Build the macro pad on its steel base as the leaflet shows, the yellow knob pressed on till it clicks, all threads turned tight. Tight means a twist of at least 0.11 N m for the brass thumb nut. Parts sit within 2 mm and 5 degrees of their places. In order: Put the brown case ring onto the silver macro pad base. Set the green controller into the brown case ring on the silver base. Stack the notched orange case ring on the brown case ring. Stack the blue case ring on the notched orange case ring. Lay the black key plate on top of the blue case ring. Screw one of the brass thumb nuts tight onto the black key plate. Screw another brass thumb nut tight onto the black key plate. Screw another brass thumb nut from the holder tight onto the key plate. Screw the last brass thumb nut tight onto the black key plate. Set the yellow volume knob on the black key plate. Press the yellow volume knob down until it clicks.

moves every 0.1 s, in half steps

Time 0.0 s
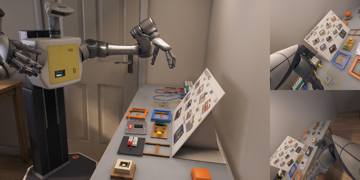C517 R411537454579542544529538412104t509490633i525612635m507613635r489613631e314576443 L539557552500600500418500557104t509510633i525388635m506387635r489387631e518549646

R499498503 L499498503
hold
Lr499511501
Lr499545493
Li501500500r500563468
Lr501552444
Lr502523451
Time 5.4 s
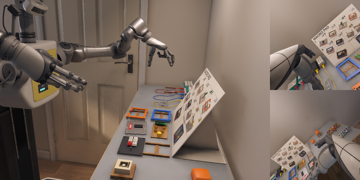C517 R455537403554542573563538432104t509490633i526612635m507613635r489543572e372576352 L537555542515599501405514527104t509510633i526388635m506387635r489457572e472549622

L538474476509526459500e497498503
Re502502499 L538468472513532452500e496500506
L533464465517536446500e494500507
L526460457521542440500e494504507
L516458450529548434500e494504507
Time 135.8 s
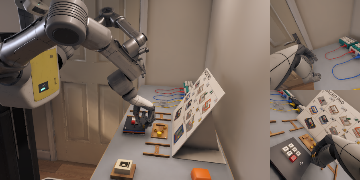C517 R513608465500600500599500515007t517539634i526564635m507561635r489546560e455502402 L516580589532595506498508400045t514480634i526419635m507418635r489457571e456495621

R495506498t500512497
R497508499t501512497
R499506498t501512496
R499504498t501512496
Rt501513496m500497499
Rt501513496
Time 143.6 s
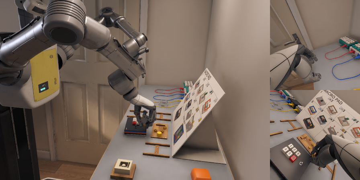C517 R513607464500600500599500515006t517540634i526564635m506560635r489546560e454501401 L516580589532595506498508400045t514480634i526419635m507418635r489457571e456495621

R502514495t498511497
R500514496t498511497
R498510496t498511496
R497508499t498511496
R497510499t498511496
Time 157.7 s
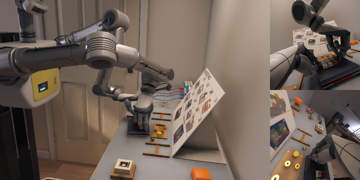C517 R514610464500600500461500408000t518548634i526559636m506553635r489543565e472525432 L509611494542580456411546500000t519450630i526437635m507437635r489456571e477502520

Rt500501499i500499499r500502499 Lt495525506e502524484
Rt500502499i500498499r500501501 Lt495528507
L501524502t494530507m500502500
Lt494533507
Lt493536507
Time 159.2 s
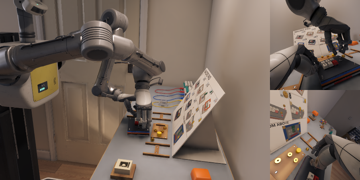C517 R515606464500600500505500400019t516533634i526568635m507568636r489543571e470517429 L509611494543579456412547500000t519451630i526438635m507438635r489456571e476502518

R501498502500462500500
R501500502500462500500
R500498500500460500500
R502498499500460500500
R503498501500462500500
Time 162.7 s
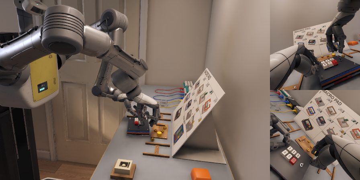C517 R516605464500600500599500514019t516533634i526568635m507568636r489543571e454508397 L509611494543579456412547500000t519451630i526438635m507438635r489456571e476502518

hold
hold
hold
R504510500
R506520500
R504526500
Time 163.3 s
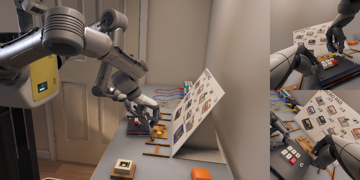C517 R517607464500600500599500514019t516533634i526568635m507568636r489543571e455509397 L509611494543579456412547500000t519451630i526438635m507438635r489456571e476502518

R503524501e510510509
Re507506508
R501504502
hold
hold
Lm499500500
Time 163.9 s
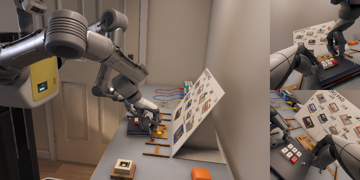C517 R517610464500600500599500514019t516533634i526568635m507568636r489543571e456511398 L509611494543579456412547500000t519451630i526438635m507438635r489456571e476502518

Rt500503500i500498500m500497500
Rt501506500i500495500m500494500
Ri500495500m500494500
Rt501505500i500494500m500494499
Rt501505500i500494500m500494499
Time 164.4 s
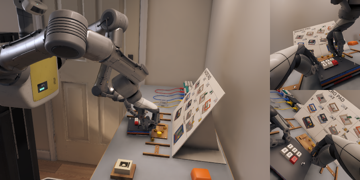C517 R517610464500600500599500514005t517540634i526561636m507560635r489543571e456511398 L509611494542579456412547500000t519451630i526438635m506437635r489456571e476502518

Ri500494500m500494500 Lm501500500
Rt501505500i499494500
Rt500501500i499498500m500499500
R501500502498504501500t501507498i499495498m499497498r500500499
R501500502498522501500t501508497m499496498r500500497 Lm500501500
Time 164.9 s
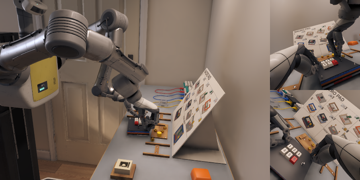C517 R517610464500600500599500512000t518544634i525555635m507555635r489543571e456510398 L509611494542579456412547500000t519451630i526438635m507437635r489456571e476502518

R501500502500542500500t500505499i500497499m500498499r500500497
R502502504500570500500t500504499r500500497
R502502504500592500500t500504499m500499500r500501497e537502576
R502502506498604501500
R502500504498604501500t501507498i499496499m500497499
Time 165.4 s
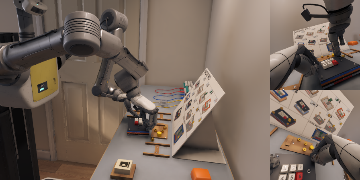C517 R517610464500600501583501445000t518545634i526555635m507554635r489544566e463511411 L509611494543579456412547500000t519451630i526438635m507437635r489456571e476502518

R502502504498604501500t500504498i499498499m500498499
R501502502498604501500t500504499
R501504502498606501500i499498499r500500499
R501502502498606501500
R502502504499604503500 Lm499501500
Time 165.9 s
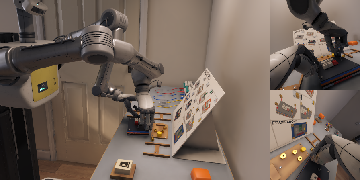C517 R517610465500600500506500400000t518545635i526555635m507554635r489544565e471520428 L509611494542579456412547500000t519451630i526438635m507437635r489456571e476502518

R501502502501602502500
R503502501500604500500
R502502499498604501500r500500501e512544534
R502502499501604502500
R504502498500598500500m500499500
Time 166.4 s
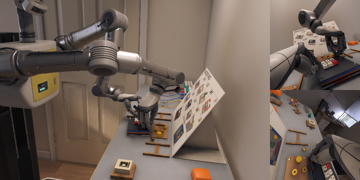C517 R518610465500600500424500435000t518545635i526555635m507554635r489544566e474532435 L509611494542579456412547500000t519451630i526438635m506438635r489456571e476502518

R501504497500582500500
R501502497500556500500
R500500500502510499500t500500499i500501500m500502500r500500501 Lm501501500
R499502503502464499500t499494500i501507500m500508500r500499504
R499502503500422500500t498490500i501507499m500513500r500499505e499460518
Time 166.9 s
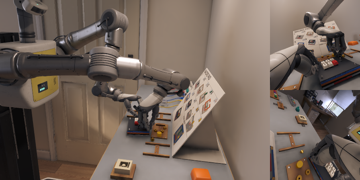C517 R518610465501600501416501446001t517542634i526559635m507559635r489544569e474537434 L509611494543579456412547500000t519451630i526438635m507438635r489456571e476502518

R499500503500396500500t498490500i500510500
R498498501498382501500t499494500m500508501
R498500501498380501500m500505501
R499500498500382500500
R499500498500384500500
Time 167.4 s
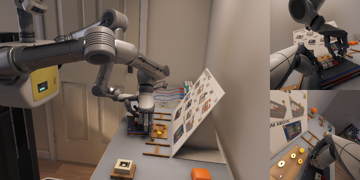C517 R518610465500600501503501400018t516534634i526567635m507569636r489543571e472521432 L509611494542579456412547500000t519451630i526438635m507438635r489456571e476502518

R499500498500382500500m500499500
R497500499500382500500m500498500e473450444
R497502499500382500500
R499500498500384500500t500501500i500498500m500498500
R501502497500384500500t501504500i500495500m500495500
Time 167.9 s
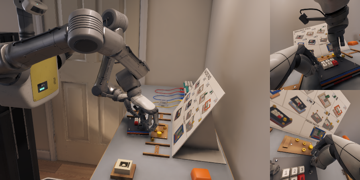C517 R517610464499600499588500453015t516535634i526566636m507567636r489543571e464509417 L509611494542579456412547500000t519451630i526438635m507438635r489456571e476502518

R501502497502386499500i500495500m500494500e459494409 Lm499501500
R501502497502406499500t501504500i500494500m500494500
R503500497502434499500t501503501i500494500m500494500
R504500498503486501500t500503501i499494500m500494500
R504502498503536501500t501504500i499495499m500495499
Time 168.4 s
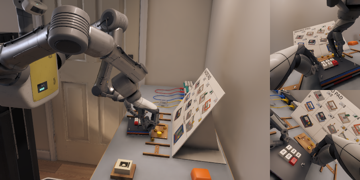C517 R517610464500600500600500504000t517541635i526557636m507557636r489543571e457508402 L509611494543579457412547500000t519451630i526438635m506438635r489456571e476502518

R502502504503580501500t501506500i500497500e530504557
R502502506500606500500t501507498i499497499m500497499
R502502506500620500500t501507497i499496498m500497498r500500498
R504502505498622501500t501508497i499496499m500496499r500500497
R503502503498622501500t501508498i499495499
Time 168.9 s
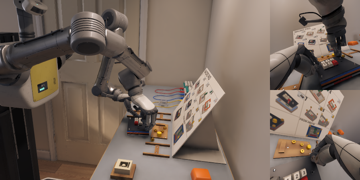C517 R517610464500600501563501422000t517544634i525555636m507553635r489543569e466511419 L509611494543579456412547500000t519451630i526438635m506438635r489456571e476502518

R503502503498622501500t501508498r500501498
R503502501498622501500t501507498m499498499e530552568
R503504501498622501500t501507497 Lm501501500
R503502501498622501500r500500499 Lm501501501
R503502501500622500500t501507498m500499500
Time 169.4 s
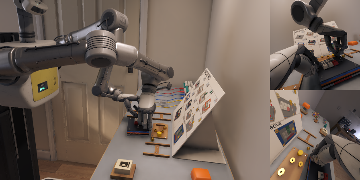C517 R518610465500600500464500407000t518545634i526554636m506551634r489544567e473524433 L509611494543579456412547500000t519451630i526438635m507438635r489456571e476502518

R503502501500622500500t501508498i499496498
R500502500501616502500t501509497i499496498m500499499r500500499
R500502500501598502500t501508497i499497498m500500499
R498502501501572502500t501509497m500499499 Lm500499500
R500502500500542500500t501512495i498494497m500497498r500500499
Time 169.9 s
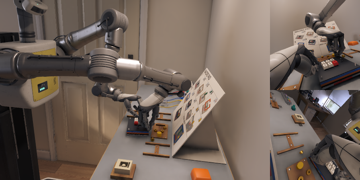C517 R518610465500600500407500463000t518546634i526555635m506552634r489544566e474538434 L509611494543579456412547500000t519451630i526438635m507438635r489456571e476502518

R500502500t501513495i498493497m500496498r500501498
Rt501510497i498494498m500497499r500501497
Rt500502500i499497500m500501501r500501497
R500498500i499498500
R500486500t500498500i500502500m500505501r500500501
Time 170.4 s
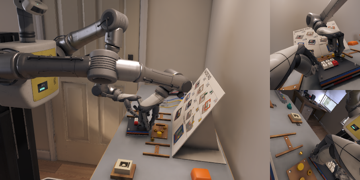C517 R518610464500600500406500466000t518545634i526555636m507553635r489546562e474539433 L509611494542579456412547500000t519451630i526438635m507438635r489456571e476502518

R500474500500496500500t499492500i501509501m500512501r500499506
R500478500500484500500t498487500i500513500m500514501 Lm499500500
R500490500501474502500t500498500i500501499m500501500r500499506
R498500501501466502500t500500499i499499499m500499500r500499504e499480513
R500500500500462500500t500499500i499500500m500501500e499468518
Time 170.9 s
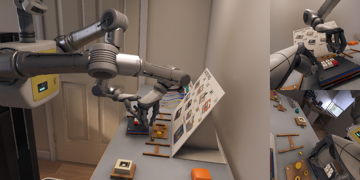C517 R518606464500600500414500448006t517539634i526562635m507561635r490544571e474534434 L509611494542579456412547500000t519451630i526438635m506438635r489456571e476502518

R500498500500458500500t499494500i499506500m500507500
R501498502500458500500i500506500
R501500502500460500500
R500500500500460500500 Lm501500500
R500500500498460501500
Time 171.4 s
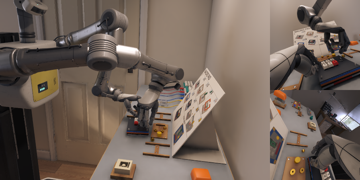C517 R518606464500600500438500421019t516533634i526568636m507568635r490544571e473527436 L509611494542579456412547500000t519451630i526438635m507438635r489456571e476502518

R500498500500460500500
R500498500500460500500
R500500500500458500500
R500500500498458501500
R500500500500460500500e496476500
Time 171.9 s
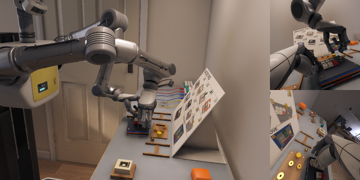C517 R518606464499600500471500404019t516533634i526568636m507568635r490544571e472521435 L509611494542579456412547500000t519451630i526438635m507438635r489456571e476502518

R500500500500460500500
R501498502500460500500
R501498502500460500500
R500498500500460500500
R500498500500460500500 Lm499500500
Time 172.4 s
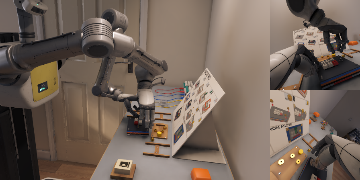C517 R518606464500600500506500400019t516533634i526568636m507568635r490544571e470515432 L509611494542579456412547500000t519451630i526438635m507438635r489456571e476502518

R500500500500460500500
R501500502500460500500e493492477
R500500500500460500500
R500500500500460500500
R500498500500460500500
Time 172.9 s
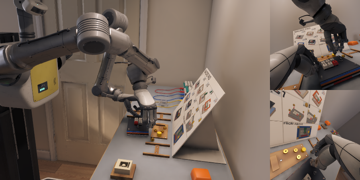C517 R518606464500600500541500409019t516533634i526568636m507568635r490544571e468511427 L509611494542579456412547500000t519451630i526438635m506437635r489456571e476502518

R501498502500458500500 Lm501501500
R500500500500458500500
R500500500500460500500
R500500500500460500500
R501500502500460500500
